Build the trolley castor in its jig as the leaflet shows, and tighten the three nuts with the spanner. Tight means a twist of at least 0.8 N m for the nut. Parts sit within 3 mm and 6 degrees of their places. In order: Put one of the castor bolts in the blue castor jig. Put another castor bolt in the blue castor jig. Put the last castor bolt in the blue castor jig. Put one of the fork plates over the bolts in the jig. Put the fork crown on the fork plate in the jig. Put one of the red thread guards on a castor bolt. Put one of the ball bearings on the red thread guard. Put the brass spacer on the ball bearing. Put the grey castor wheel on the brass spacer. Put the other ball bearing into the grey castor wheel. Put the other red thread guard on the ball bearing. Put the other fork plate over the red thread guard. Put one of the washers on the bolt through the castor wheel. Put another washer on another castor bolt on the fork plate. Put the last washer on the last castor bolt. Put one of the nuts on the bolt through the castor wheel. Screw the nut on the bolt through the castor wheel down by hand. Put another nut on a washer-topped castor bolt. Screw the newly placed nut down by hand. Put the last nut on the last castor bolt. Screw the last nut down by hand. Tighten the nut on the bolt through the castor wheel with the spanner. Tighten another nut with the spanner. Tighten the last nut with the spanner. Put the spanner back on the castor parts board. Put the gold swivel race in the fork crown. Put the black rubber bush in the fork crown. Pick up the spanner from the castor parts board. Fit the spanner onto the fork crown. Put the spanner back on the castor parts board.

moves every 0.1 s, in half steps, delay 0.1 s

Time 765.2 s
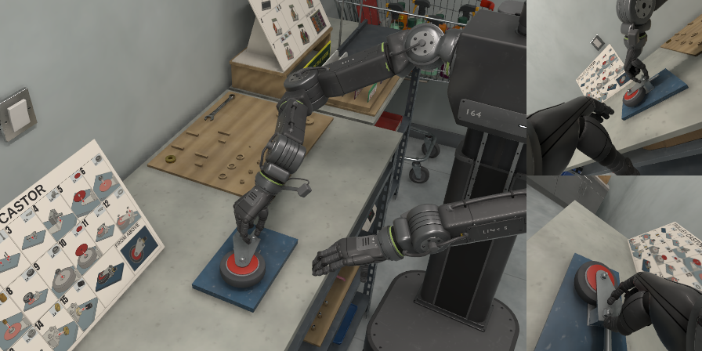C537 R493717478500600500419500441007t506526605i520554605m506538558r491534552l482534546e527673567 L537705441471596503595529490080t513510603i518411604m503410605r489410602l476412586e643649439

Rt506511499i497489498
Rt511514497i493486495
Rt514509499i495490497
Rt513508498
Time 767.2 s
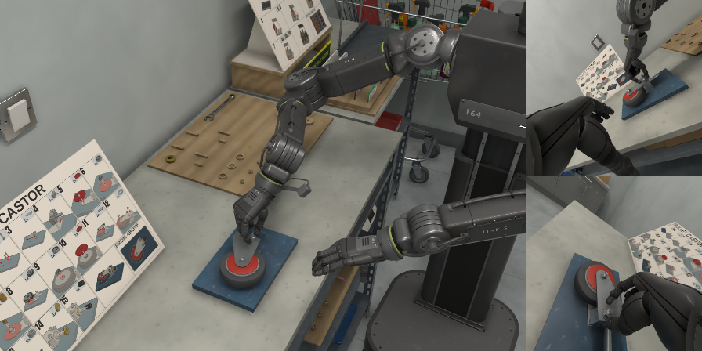C537 R493717478500600500419500441006t504527604i522552605m506538558r491534552l482534546e527673567 L537705441471596503595529490080t513510603i518411604m503410605r489410602l476412586e643649439

Rt509513498i494487496
Rt512514497i493486495
Rt513508498i496491496
Rt513508498i498493497
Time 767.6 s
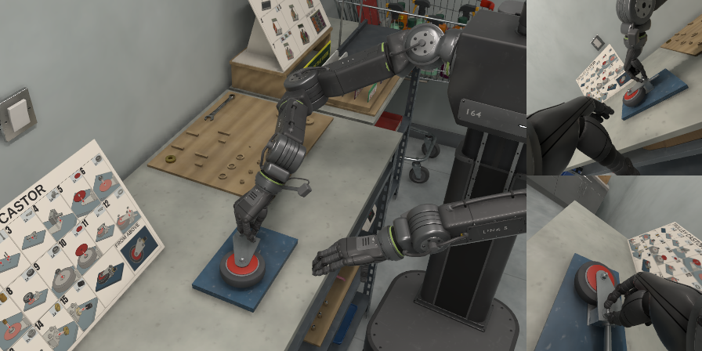C537 R493716478500600500419500441000t504534604i520545605m506538558r491534552l482534546e527673567 L537705441471596503595529490080t513510603i518411604m503410605r489410602l476412586e643649439

Rt512508498
Rt511509497i498492496
Rt511510496i497491495
Rt511510495i497490495
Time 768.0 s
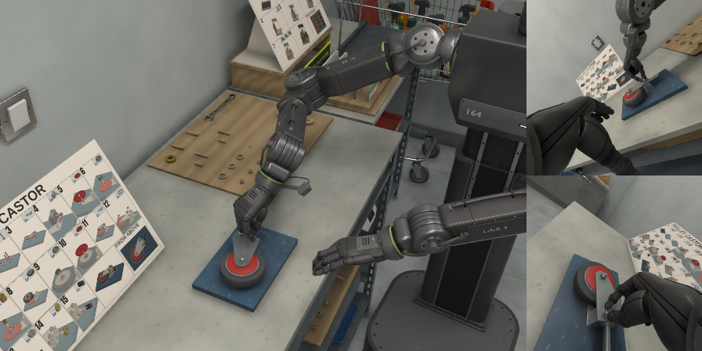C537 R493716478500600500419500441000t507535604i519545605m506538558r491534552l482534546e527673567 L537705441471596503595529490080t513510603i518411604m503410605r489410602l476412586e643649439

Rt511511495
hold
hold
Rt504493502i498508502
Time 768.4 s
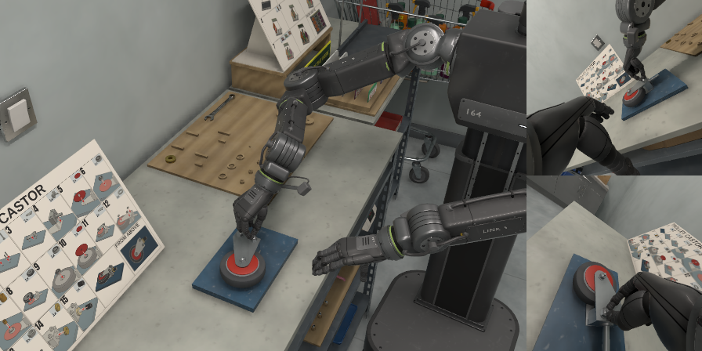C537 R493716479500600500419500441000t510535603i515544604m506538558r491534552l482534546e527673567 L537705441471596503595529489080t513510603i518411604m503410605r489410602l476412586e643649439

Rt504490502i498511502
Rt503490501
R504502499t499494500i502507501
Rt492500500i507501500
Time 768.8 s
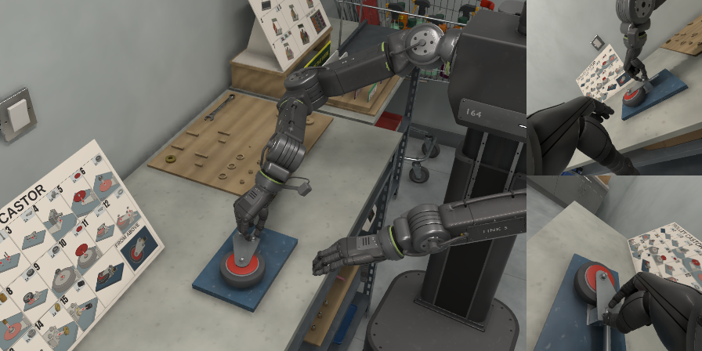C537 R493716478500600500419500441006t513527605i513553605m506538558r491534552l482534546e527673567 L537705441471596503595529490080t513510603i518411604m503410605r489410602l476412586e643649439

Rt490504500i510497500
Rt491506500i508495500
Rt498508500i502493499
Rt507511499i496488497
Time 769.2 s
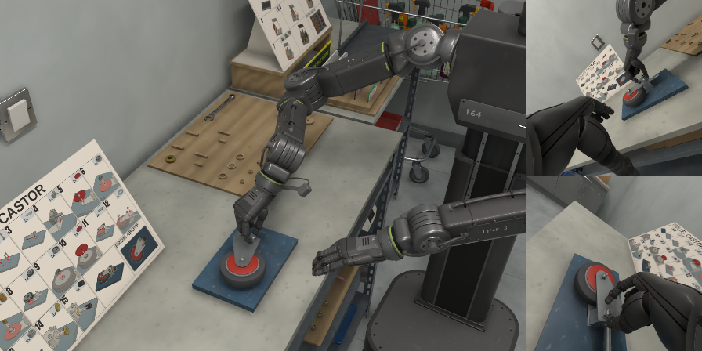C537 R493716478500600500419500441004t503528605i523551606m506538558r491534552l482534546e527673567 L537705441471596503595529490080t513510603i518411604m503410605r489410602l476412586e643649439

Rt512514497i493485495
Rt513508498i495490497
Rt512507498i497494497
Rt512507498
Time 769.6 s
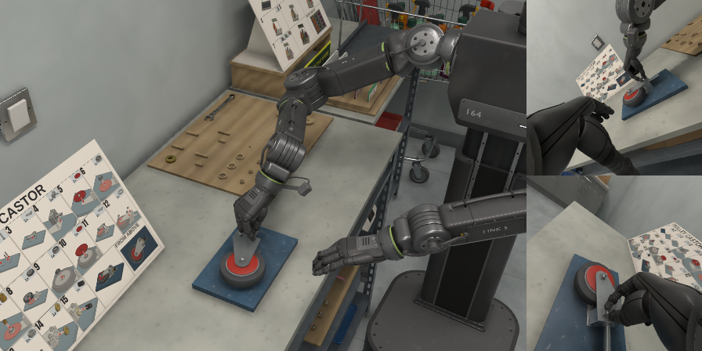C537 R493716478500600500419500441000t505536604i519543604m506538558r491534552l482534546e527673567 L537705441471596503595529490080t513510603i518411604m503410605r489410602l476412586e643649439

Rt511509497i498493496
Rt511510496i498491496
Rt511511495i498490495
hold
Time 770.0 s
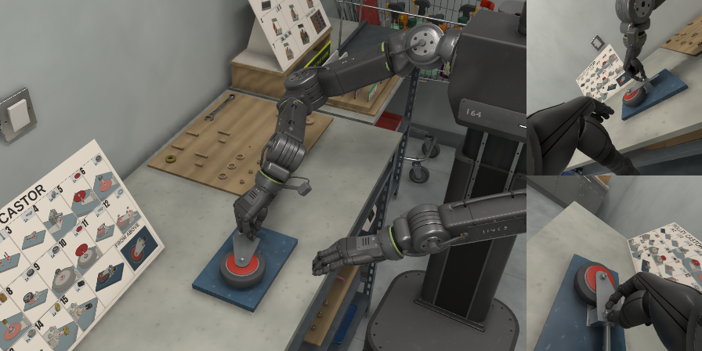C537 R493716478500600500419500441000t507534604i518545604m506538558r491534552l482534546e527673567 L537705441471596503595529490080t513510603i518411604m503410605r489410602l476412586e643649439

Rt510511495i499490495
hold
Rt505494501i497506501
Rt505492502i497509502
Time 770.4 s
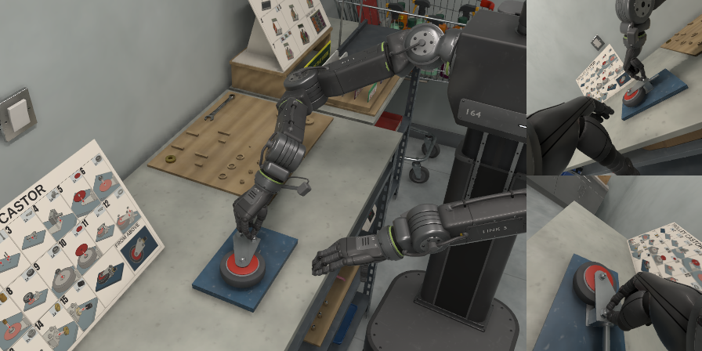C537 R493716478500600500419500441000t509534603i515544603m506538558r491534552l482534546e527673567 L537705441471596503595529490080t513510603i518411604m503410605r489410602l476412586e643649439

Rt505491501i498511502
Rt501494501i501507501
R503498500t494498500i506502500
Rt490503500i510497500
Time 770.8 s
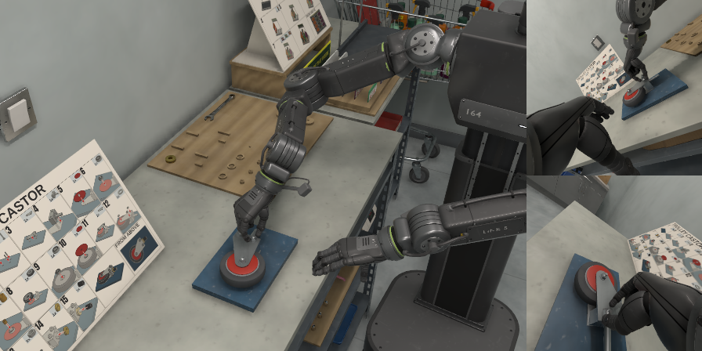C537 R493716478500600500419500441008t513525604i513554605m506538558r491534552l482534546e527673567 L537705441471596503595529490080t513510603i518411604m503410605r489410602l476412586e643649439

Rt490506500i510495500
Rt495507500i504494500
Rt504510499i498491498
Rt511513498i494486496
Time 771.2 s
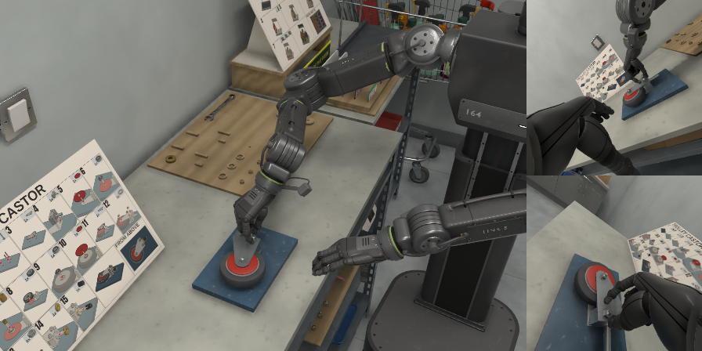C537 R493716478500600500419500441002t502530605i524550606m506538558r491534552l482534546e527673567 L537705441471596503595529490080t513510603i518411604m503410605r489410602l476412586e643649439

Rt512514497i494486495
Rt512507498i496493497
Rt511506498
R501500501t512507497
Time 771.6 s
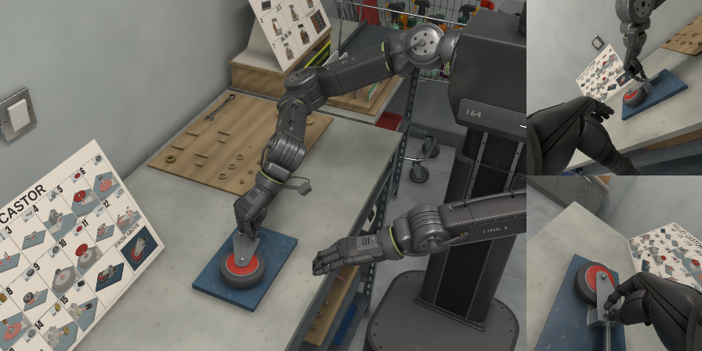C537 R493716478500600500419500441000t506536604i520543604m506538558r491534552l482534547e527673567 L537705441471596503595529490080t513510603i518411604m503410605r489410602l476412586e643649439

Ri498492496
Rt511510496i497491495
Rt511511495i497490495
Rt511512495
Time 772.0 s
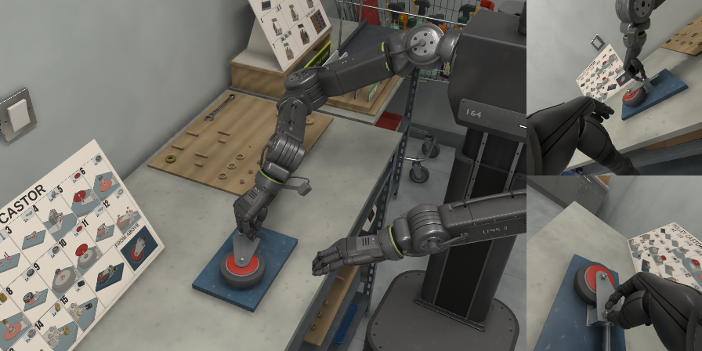C537 R493716478500600500419500441000t507534604i518545604m506538558r491534552l482534547e527673567 L537705441471596503595529490080t513510603i518411604m503410605r489410602l476412586e643649439

Ri501491496
hold
Rt503493501i498508502
Rt503491501i498511502
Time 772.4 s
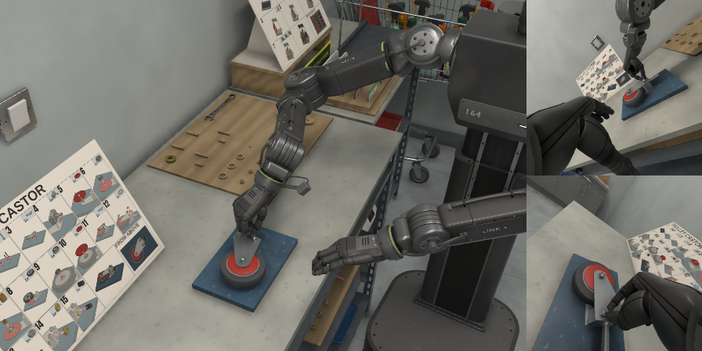C537 R493716479500600500419500441000t511534604i515544604m506538558r491534552l482534547e527673567 L537705441471596503595529489080t513510603i518411604m503410605r489410602l476412586e643649439

Rt502491501
Rt497495500i503505500
Rt491501500i508500500
Rt489504500i510496500
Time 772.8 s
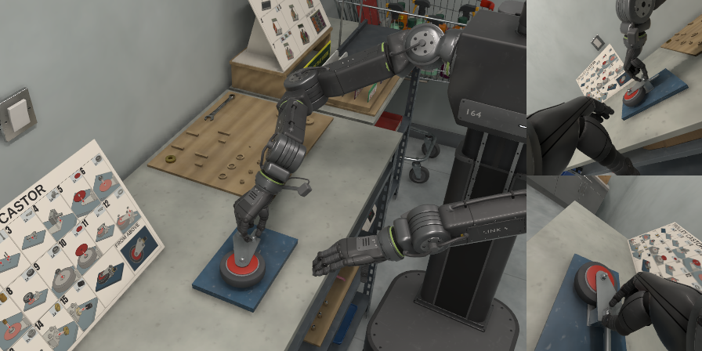C537 R493716478500600500419500441008t512525604i514554605m506538558r491534552l482534547e527673567 L537705441471596503595529490080t513510603i518411604m503410605r489410602l476412586e643649439

Rt493506500i508494500
Rt500508500i501492499
Rt508512498i495488496
Rt512514497i493485495
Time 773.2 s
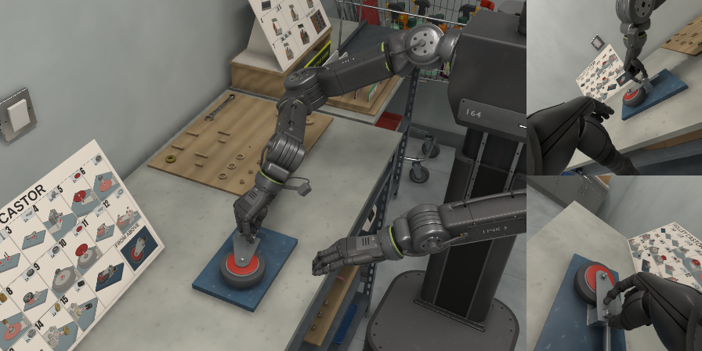C537 R493716478500600500419500441000t502531605i524548605m506538558r491534552l482534547e527673567 L537705441471596503595529490080t513510603i518411604m503410605r489410602l476412586e643649439

Rt513508498i496492497
hold
Rt511507498
Rt511508497i497492496
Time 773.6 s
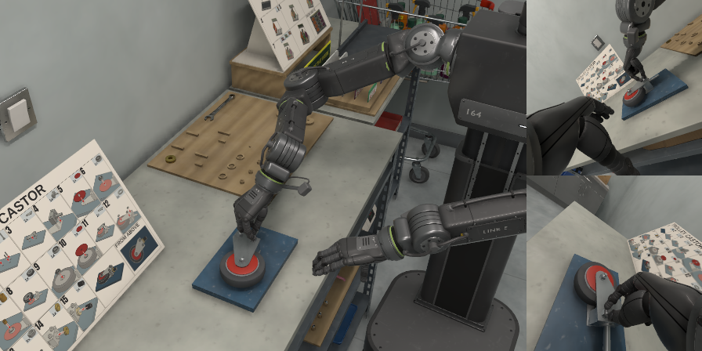C537 R493716478500600500419500441000t507535604i520544605m506538558r491534552l482534547e527673567 L537705441471596503595529490080t513510603i518411604m503410605r489410602l476412586e643649439

Rt511509496i497491495
Rt511510495
Rt511511495
hold
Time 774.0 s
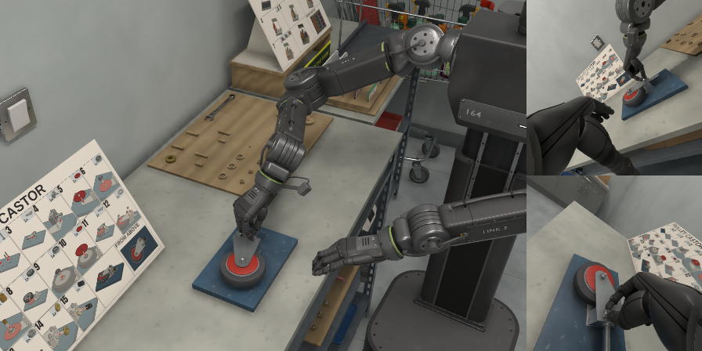C537 R493716478500600500419500441000t508534603i517544604m506538558r491534552l482534547e527673567 L537705441471596503595529490080t513510603i518411604m503410605r489410602l476412586e643649439

Ri499490496
Rt505494501i496507501
Rt505491501i496510501
Rt505491501i498511501
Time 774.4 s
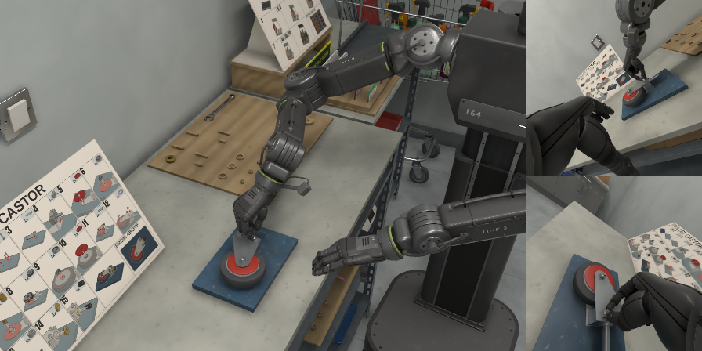C537 R493716479500600500419500441000t508533603i515545604m506538558r491534552l482534547e527673567 L537705441471596503595529490080t513510603i518411604m503410605r489410602l476412586e643649439

Rt500495501i502506501
Rt493499500i507501500
Rt490503500i510497500
Rt490506500i509495500
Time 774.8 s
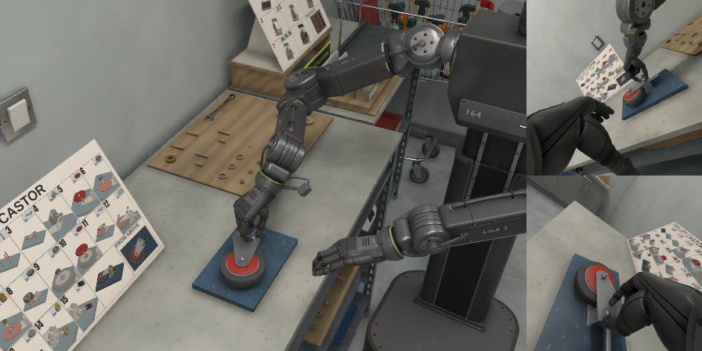C537 R493716478500600500419500441009t510525604i516555605m506538558r491534552l482534547e527673567 L537705441471596503595529490080t513510603i518411604m503410605r489410602l476412586e643649439

Rt497507500i504493500
R503496500t505511499i497489498
Rt511514497i493485495
Rt513509498i494489496
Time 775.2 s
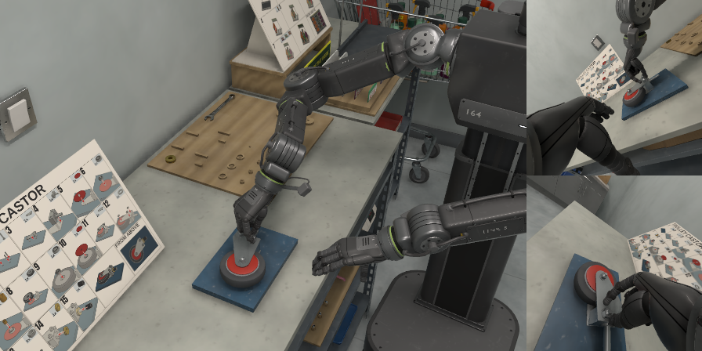C537 R493716478500600500419500441000t503532604i523546605m506538558r491534552l482534547e527673567 L537705441471596503595529490080t513510603i518411604m503410605r489410602l476412586e643649439

Ri496493497
Rt511507498i497493497
Rt511508497
Rt511509496i498493496
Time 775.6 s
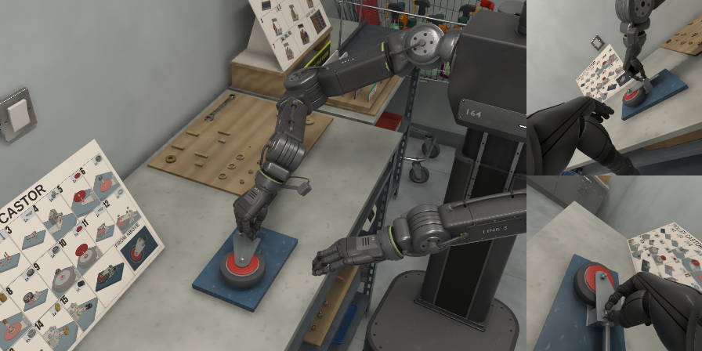C537 R493716478500600500419500441000t507535604i518544604m506538558r491534552l482534547e527673567 L537705441471596503595529490080t513510603i518411604m503410605r489410602l476412586e643649439

Rt511510496i498492496
Rt511511495i498491495
hold
Rt510512495
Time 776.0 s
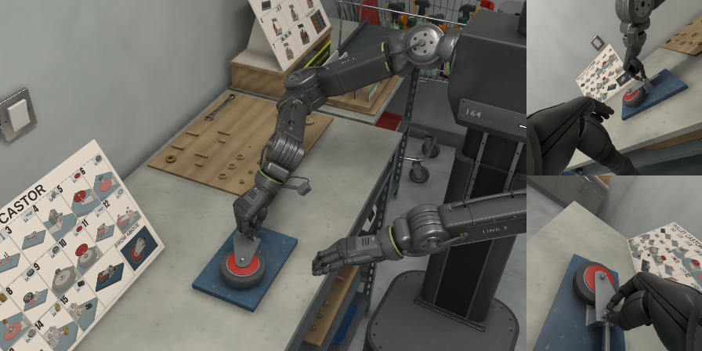C537 R493716478500600500419500441000t508534603i516544604m506538558r491534552l482534547e527673567 L537705441471596503595529490080t513510603i518411604m503410605r489410602l476412586e643649439

Rt504495501i498506502
Rt504493501i499509502
Rt503491501i498511502
Rt501494501i500507501
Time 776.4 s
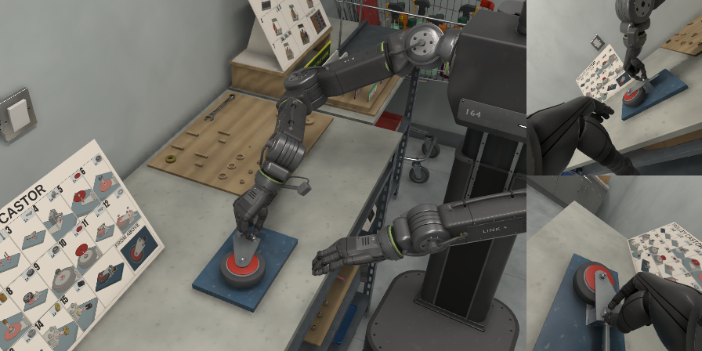C537 R493716478500600500419500441003t512529604i513550605m506538558r491534552l482534547e527673567 L537705441471596503595529490080t513510603i518411604m503410605r489410602l476412586e643649438

Rt495498500i505503500
Rt490502500i509498500
Rt490505500i510495500
Rt494506500i506494500
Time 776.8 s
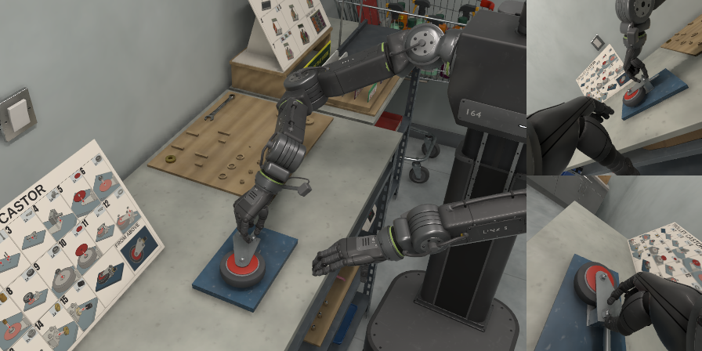C537 R493716478500600500419500441007t505526605i520553606m506538558r491534552l482534547e527673567 L537705441471596503595529490080t513510603i518411604m503410605r489410602l476412586e643649439

Rt502509499i500491498
Rt509513498i494487496
Rt512514497i493486494
Rt512507499i497493498
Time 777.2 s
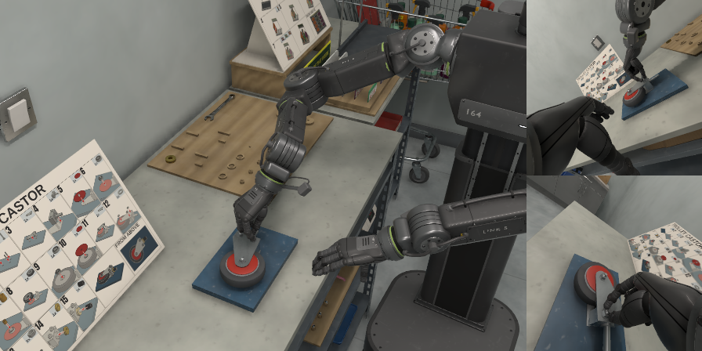C537 R493716478500600500419500441000t505535604i520543604m506538558r491534552l482534547e527673567 L537705441471596503595529490080t513510603i518411604m503410605r489410602l476412586e643649439

Rt512507498i499494497
Ri499494497
Rt510509496i497492496
Rt510510496i497491496
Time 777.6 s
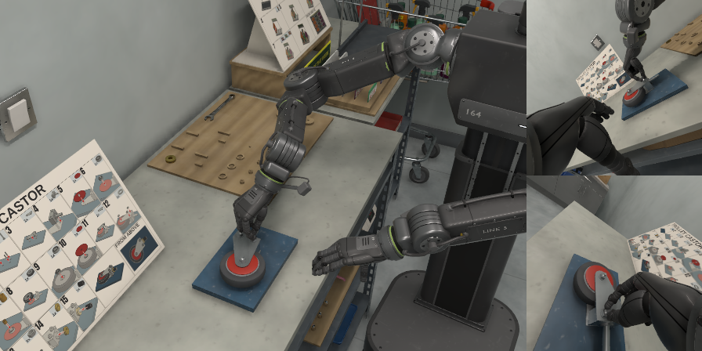C537 R493716479500600500419500441000t507535604i519544604m506538558r491534552l482534547e527673567 L537705441471596503595529490080t513510603i518411604m503410605r489410602l476412586e643649439

Rt511511495i498491495
Rt511511495
Rt511512495
Ri499490496
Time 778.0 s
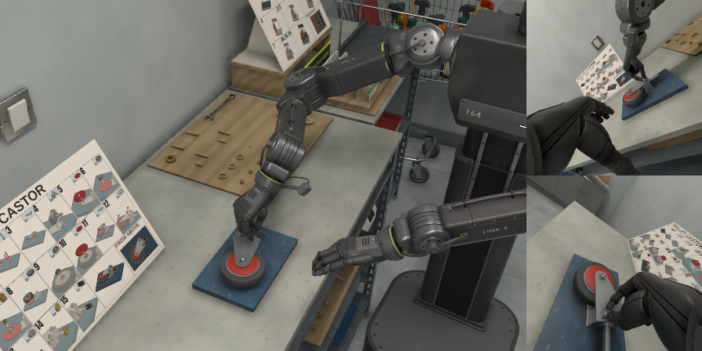C537 R493716478500600500419500441000t508534603i517544604m506538558r491534552l482534547e527673567 L537705441471596503595529490080t513510603i518411604m503410605r489410602l476412586e643649439

Rt505494501i496507502
Rt505491501i497510501
Rt504491501i499510501
Rt499495501i503506501
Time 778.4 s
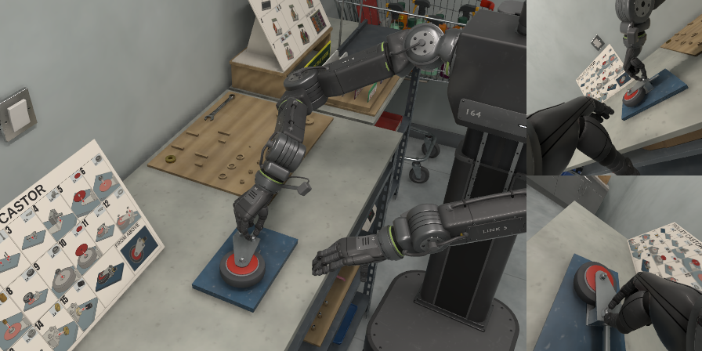C537 R493716478500600500419500441004t512528604i513551605m506538558r491534552l482534547e527673567 L537705441471596503595529490080t513510603i518411604m503410605r489410602l476412586e643649439

Rt492500500i507501500
Rt489504500i510496500
Rt491506500i508495500
Rt498508500i502493500
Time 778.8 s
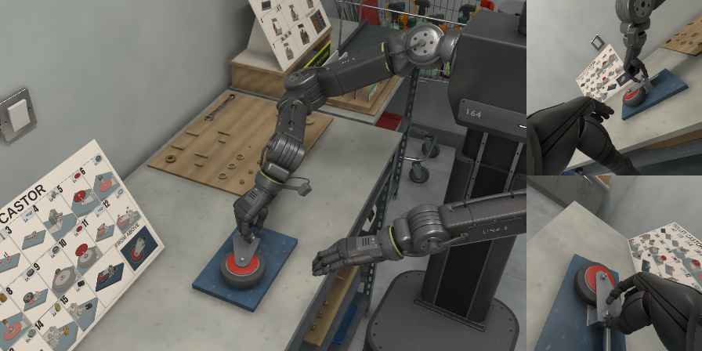C537 R493716478500600500419500441005t503527605i522552605m506538558r491534552l482534547e527673567 L537705441471596503595529490080t513510603i518411604m503410605r489410602l476412586e643649439

Rt507511498i496489497
Rt512514497i493485495
Rt513508498i495491496
Ri497494498
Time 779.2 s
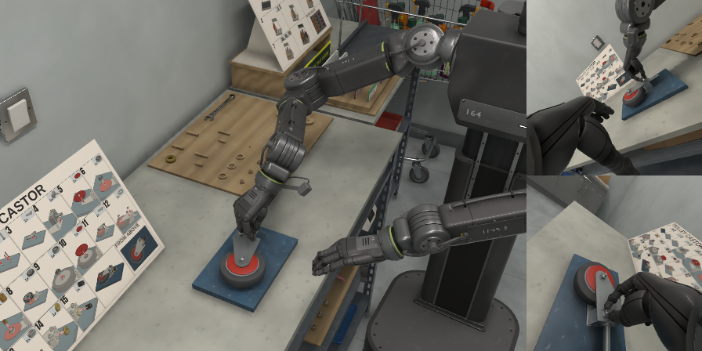C537 R493716478500600500419500441000t506536604i519543604m506538558r491534552l482534547e527673567 L537705441471596503595529490080t513510603i518411604m503410605r489410602l476412586e643649439

Rt511507498
Rt511508497i499493497
Rt511509496i498492496
Rt511510495
Rt511511495i498491495
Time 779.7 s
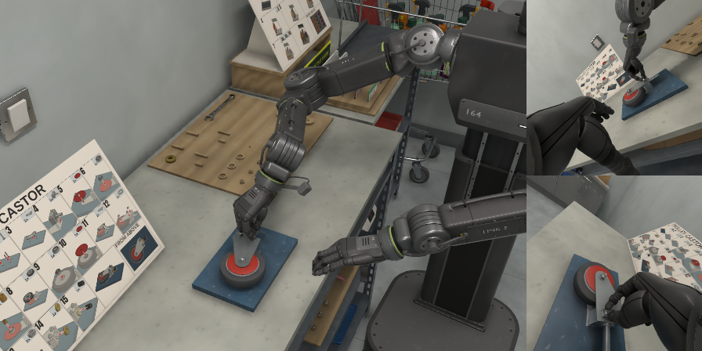C537 R493716478500600500419500441000t507535604i518544604m506538558r491534552l482534547e527673567 L537705441471596503595529490080t513510603i518411604m503410605r489410602l476412586e643649439

hold
hold
Rt504495501i499507502
Rt504492501i499510502
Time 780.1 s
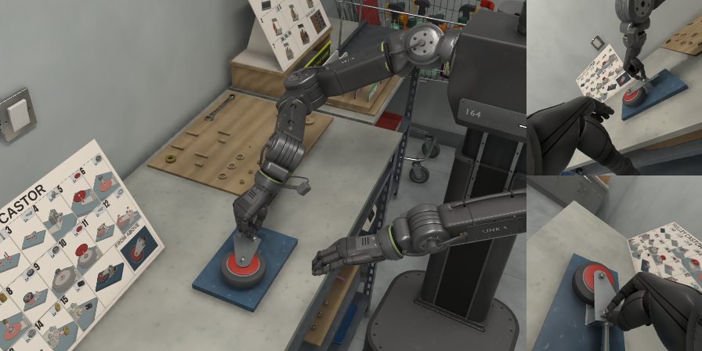C537 R493716479500600500419500441000t510534603i514544603m506538558r491534552l482534547e527673567 L537705441471596503595529489080t513510603i518411604m503410605r489410602l476412586e643649439

Rt503491501i498511502
Rt501494501i501507501
Rt494498500i506502500
Rt490502500i510497500
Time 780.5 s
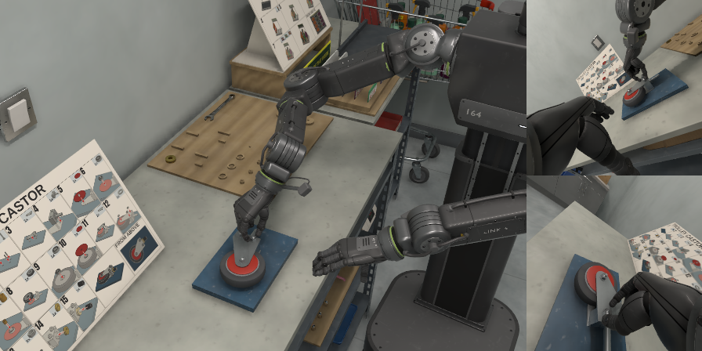C537 R493716478500600500419500441008t513525604i513554605m506538558r491534552l482534547e527673567 L537705441471596503595529490080t513510603i518411604m503410605r489410602l476412586e643649438

Rt490506500i510495500
Rt495507500i504494499
Rt504510499i498490498
Rt511513498i494486496
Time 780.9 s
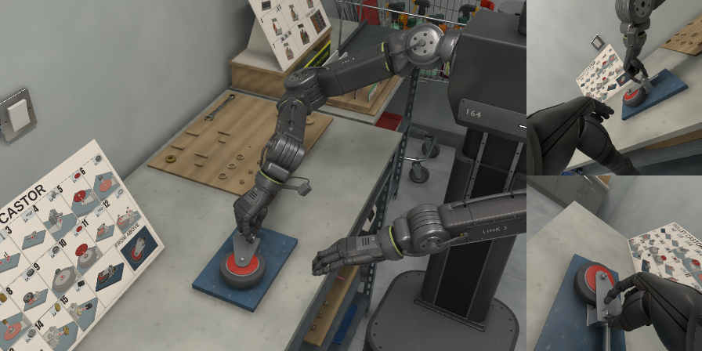C537 R493716478500600500419500441002t502529605i524550605m506538558r491534552l482534547e527673567 L537705441471596503595529490080t513510603i518411604m503410605r489410602l476412586e643649439

Rt512514497i494486495
Rt511507498i496493497
hold
Rt512507498i498493497
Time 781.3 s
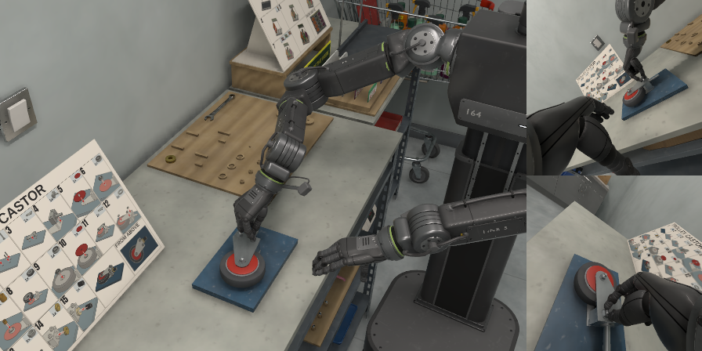C537 R493716478500600500419500441000t506535604i520544605m506538558r491534552l482534547e527673567 L537705441471596503595529490080t513510603i518411604m503410605r489410602l476412586e643649439

Rt511509497i498493496
Rt511510496i498492496
Rt511511496
Rt510511496
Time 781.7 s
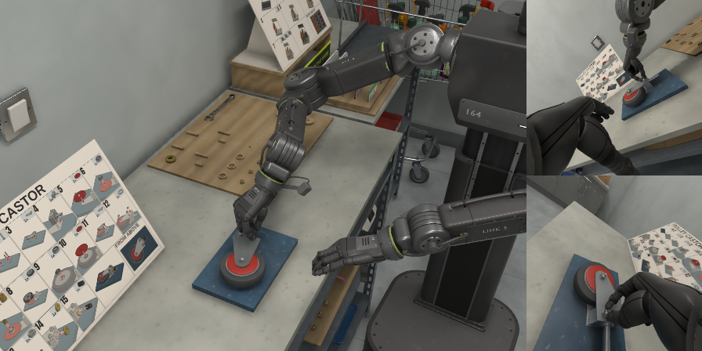C537 R493716478500600500419500441000t507534604i518545604m506538558r491534552l482534547e527673567 L537705441471596503595529490080t513510603i518411604m503410605r489410602l476412586e643649439

Rt510512495
Ri498490495
Rt502494501i499507501
Rt502491501i501509501
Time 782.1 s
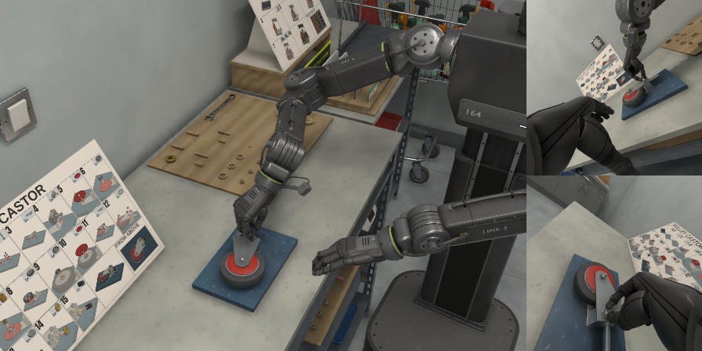C537 R493716478500600500419500441000t507533603i516545604m506538558r491534552l482534547e527673567 L537705441471596503595529490080t513510603i518411604m503410605r489410602l476412586e643649439

Rt501492501
Rt497497500i504504500
Rt494502500i506499500
Rt493504500i507496500
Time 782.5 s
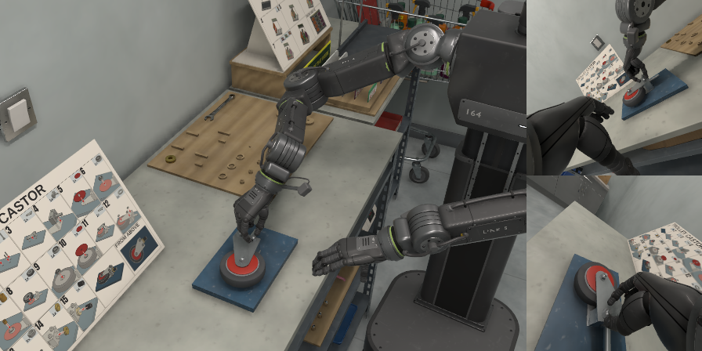C537 R493716478500600500419500441007t508526604i518554605m506538558r491534552l482534547e527673567 L537705441471596503595529490080t513510603i518411604m503410605r489410602l476412586e643649439

Rt495505500i504495500
Rt501507500i499493499
Rt509512499i495488497
Rt513514497i494486495
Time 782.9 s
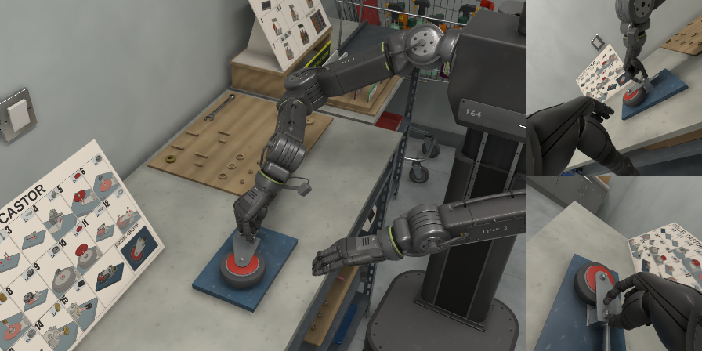C537 R493716478500600500419500441000t502531605i524548605m506538558r491534552l482534547e527673567 L537705441471596503595529490080t513510603i518411604m503410605r489410602l476412586e643649439

Rt513508498i496492497
R503500500
hold
hold
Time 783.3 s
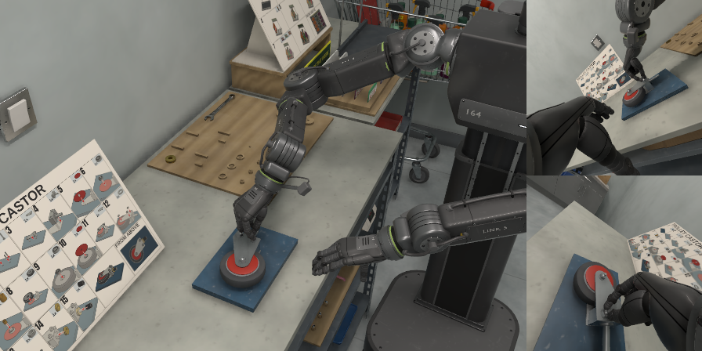C537 R493716479500600500419500441000t507535604i520543604m506538558r491534552l482534547e527673567 L537705441471596503595529489080t513510603i518411604m503410605r489410602l476412586e643649439

Rt510507497i497493496
Rt511508497
hold
Rt511509497
hold
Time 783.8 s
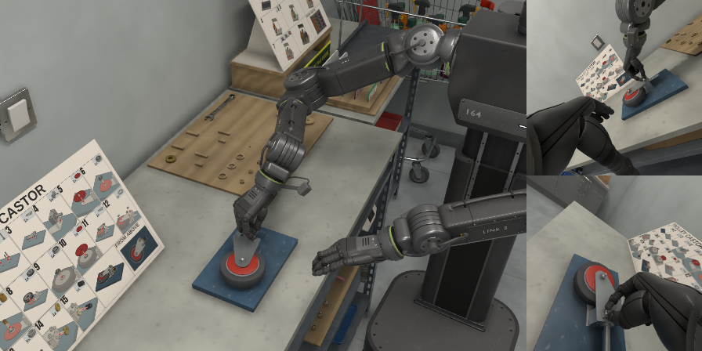C537 R493716478500600500419500441000t507535604i518544604m506538558r491534552l482534547e527673567 L537705441471596503595529490080t513510603i518411604m503410605r489410602l476412586e643649439

Rt507510496
Rt504502499i500500499
Rt500493501i502508501
Rt500491502i502510502
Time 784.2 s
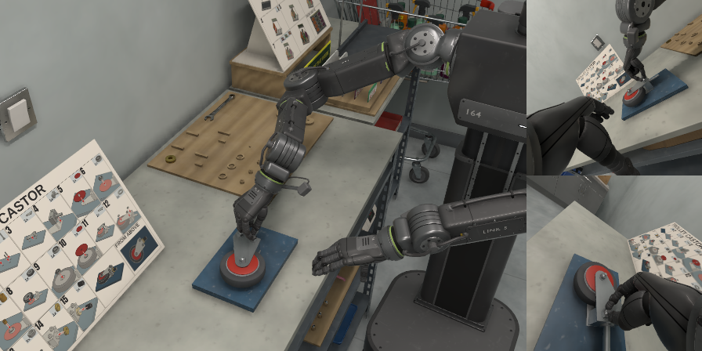C537 R493716478500600500419500441000t506534603i518544603m506538558r491534552l482534547e527673567 L537705441471596503595529490080t513510603i518411604m503410605r489410602l476412586e643649439

Rt501492501i500508501
Rt503495501i497505501
Rt505497500i495502500
Rt505498500i495501500
